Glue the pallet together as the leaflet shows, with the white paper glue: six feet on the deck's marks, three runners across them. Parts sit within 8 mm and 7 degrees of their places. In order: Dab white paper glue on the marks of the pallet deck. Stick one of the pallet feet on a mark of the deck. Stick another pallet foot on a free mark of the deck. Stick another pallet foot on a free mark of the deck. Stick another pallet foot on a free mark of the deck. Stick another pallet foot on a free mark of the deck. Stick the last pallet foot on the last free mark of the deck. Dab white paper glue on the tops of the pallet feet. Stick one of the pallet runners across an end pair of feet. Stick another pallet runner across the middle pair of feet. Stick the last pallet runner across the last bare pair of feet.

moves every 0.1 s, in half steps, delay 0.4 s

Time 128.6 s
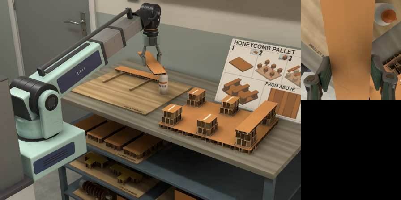C524 R501662709500600501598500521054e486611690

R599512387499536499500
R600516388499536499500
R602520390499536499500
R602524392500536500500
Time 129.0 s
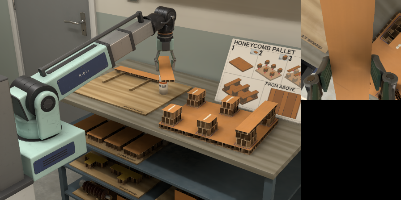C524 R516662690499600500600501500054e498611673

R605528395500536500500
R606534399499536499500
R609544408499536499500
R608550415499536499500
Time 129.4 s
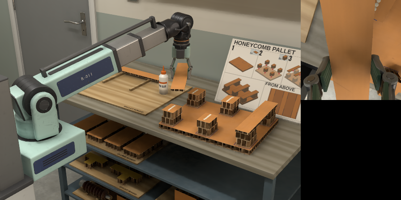C524 R532665672500600500598501480054e512614658

R607562430499534499500
R600568448499532499500
R581568474499528499500
R558562493500522500500
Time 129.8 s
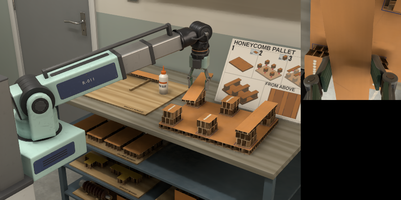C524 R550672656500600501592501461054e528619645

R534542504
hold
hold
hold
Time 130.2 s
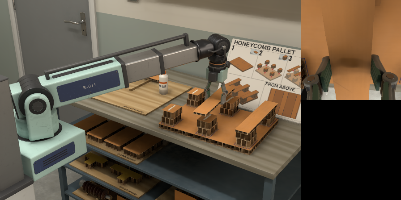C524 R564682650500600500584500446054e541628641

hold
R500510500
R500520500
R500526500
R500522500
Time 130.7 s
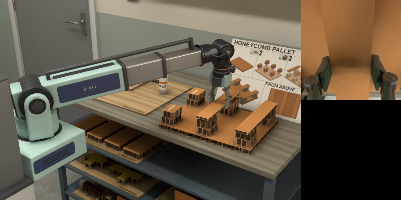C524 R566685651500600500583500444054e543631641

R500514500
hold
hold
R500500500
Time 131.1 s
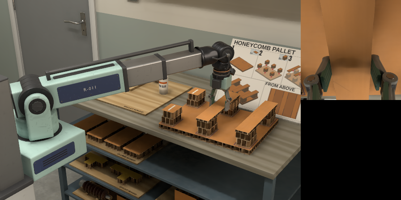C524 R566689651500600500583500444054e543633641

hold
hold
hold
R500500500500500500508
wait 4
R500482500
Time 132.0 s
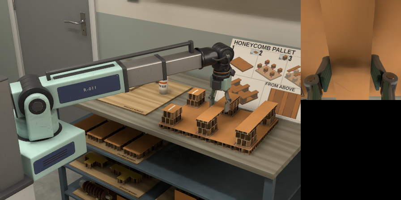C524 R566689651500600500583500444054e543634641

R500458503500498500500
R488432522500490500500
R472414545500480500500
R453416571500472500500
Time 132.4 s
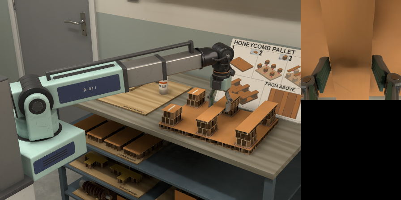C524 R566688651500600500583500444062e543633641

R439422593500466500500
R431436608500466500500
R426448616500464500500
R423458619500464500500
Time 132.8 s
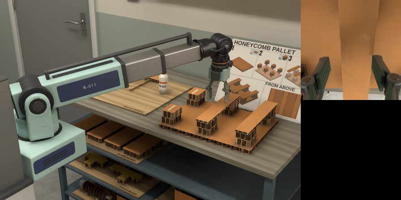C524 R562676656500600500587500452062e540623646

R422464621500464500500
R423470622500464500500
R422474624501466501500
R422478624501466501500
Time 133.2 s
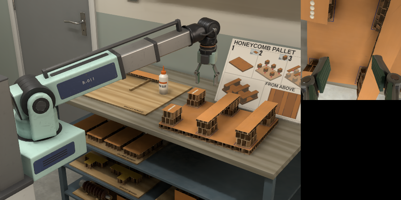C524 R553668672500600500594500467062e533616657

R422482624501464501500
R420486625500464500500
R420488625500464500500
R420492625500466500500
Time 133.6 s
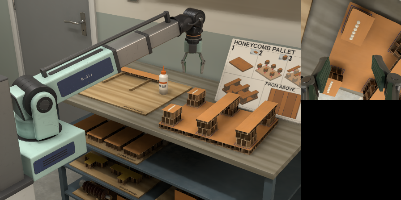C524 R539662694500600500599500489062e519611679

R420494625501464501500
R420498625501464501500
R420502625501464501500
R420506625500466500500
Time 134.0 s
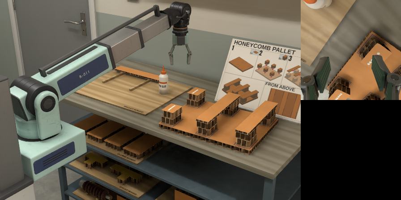C524 R526660714500600499600500509062e509609697

R420510625500466500500
R420514625500464500500
R420518625501464501500
R422524624501464501500
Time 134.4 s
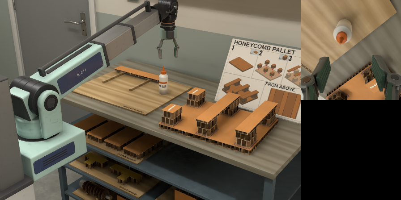C524 R513660735500600500596500529062e499608715

R422528624501464501500
R422538621501466501500
R424546618500466500500
R427558612500466500500
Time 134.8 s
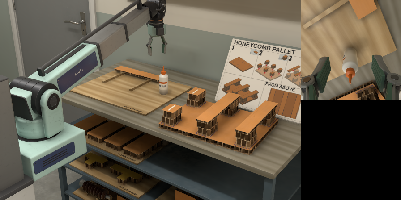C524 R501663755500600500588500547062e488611734

R432572606500464500500
R443592592501464501500
R454606574501466501500
R469608548501472501500
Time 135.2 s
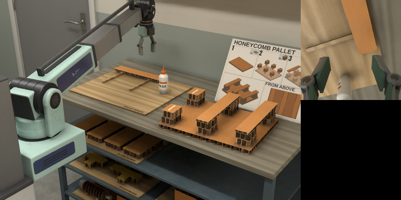C524 R488670774500600499577500563062e478616752

R483600525
R493572510501490499500
hold
hold
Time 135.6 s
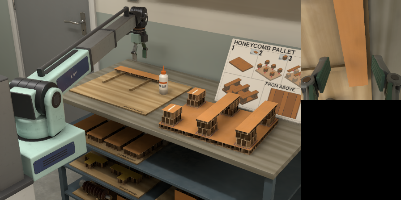C524 R480685788500600499564501577062e471630765

R500504500
hold
hold
R499516499
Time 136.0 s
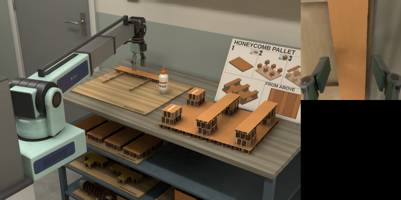C524 R479694789500600500560500580062e470638766

R499530499
R499542499
R500542500
R500534500
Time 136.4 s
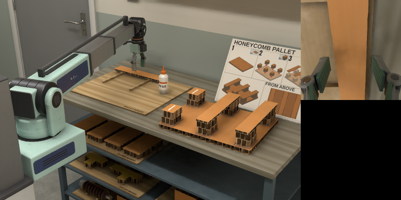C524 R479695789500600500560500580062e470639766

R500528500
R500518500
hold
hold
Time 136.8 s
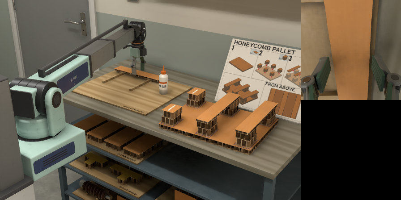C524 R479701789500600500560500580062e470645765

hold
R500500500500500500489
hold
hold
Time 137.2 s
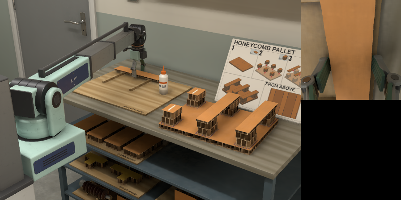C524 R479704789500600500560500580062e470647765

hold
R500496500
R500474500
R501446499500502500500
R503412494500512500500
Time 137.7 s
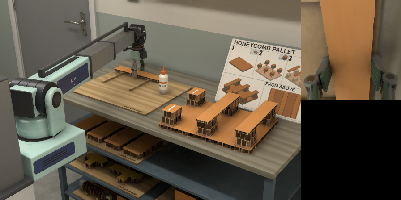C524 R479704789500600500560500580054e470647765

R507386487500524500500
R513372471500534500500
R522370452500538500500
R533378432499540501500
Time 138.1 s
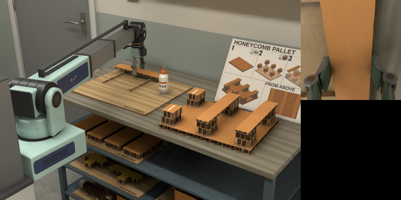C524 R479697789500600500562500579054e470641765

R540388415499540501500
R545404400500540500500
R551420389500540500500
R556436380500540500500
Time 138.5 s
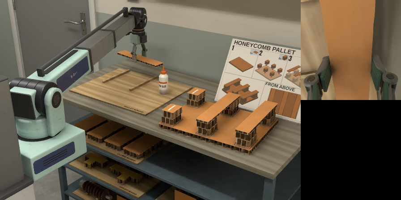C524 R482676782500600500576500565054e473622759

R558448374500542500500
R560462370500542500500
R561470369500540500500
R562482367499540501500
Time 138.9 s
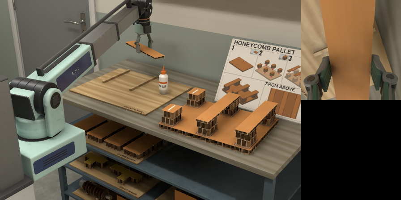C524 R490662765500600500589500546054e479610743

R562490367499540501500
R564498366499540499500
R562504364499540499500
R562512364499540499500
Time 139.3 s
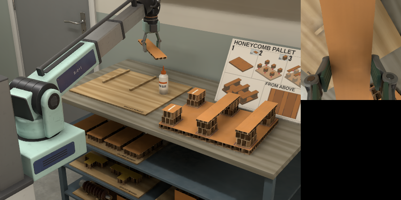C524 R500657744500600501597500525054e487605723

R561518366500540500500
R562524367500540500500
R561532369500540500500
R560540370497540500500
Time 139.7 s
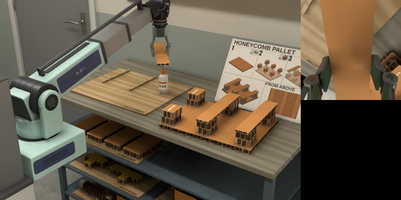C524 R510657722500600500600500502054e495606703

R558548372497542500500
R557558376499542499500
R555568384499540499500
R548580397500538500500
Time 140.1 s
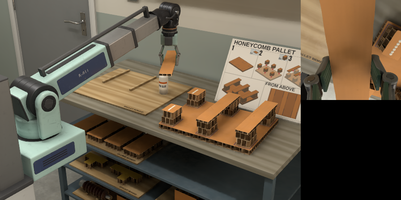C524 R520661701500600501598501480054e502610683

R540588415500536500500
R529586439500530500500
R517574461499524499500
R506550481499516499500
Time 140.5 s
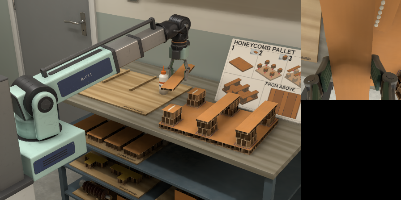C524 R528672682500600500591500458054e509619667

hold
hold
hold
hold
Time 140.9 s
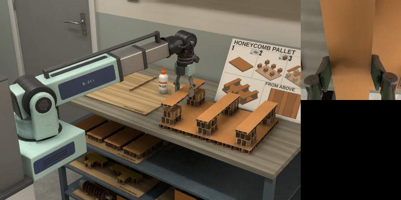C524 R532684673500600500584500445054e512630659

R501510501
R503518503
R503524503
R501522501
R500514500
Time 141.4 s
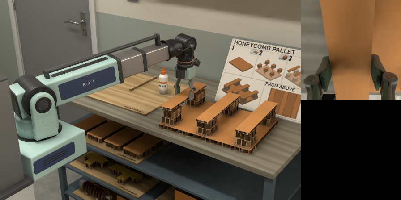C524 R532686673500600500583500444054e511631659

hold
hold
R500500500
hold
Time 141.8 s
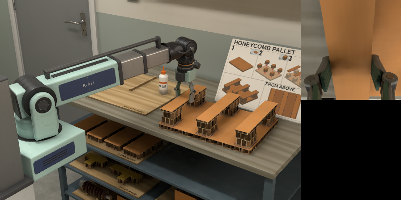C524 R532689673500600500583500444054e512634660

hold
hold
R500500500500500500516
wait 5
R500492500
R500472500
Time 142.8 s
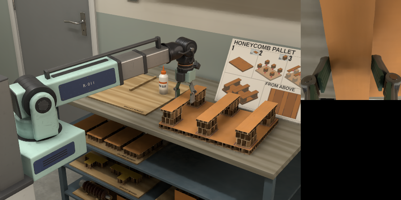C524 R532689673500600500583500444070e512634660

R490448502
R469426504
R447412508
R423406510
R404410512
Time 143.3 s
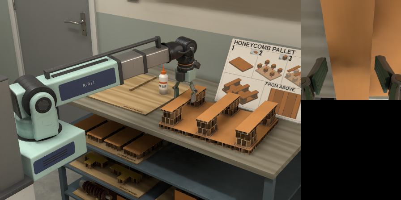C524 R532687673500600500583500444070e512631660

R392418514
R385428516
R387440516
R396452516
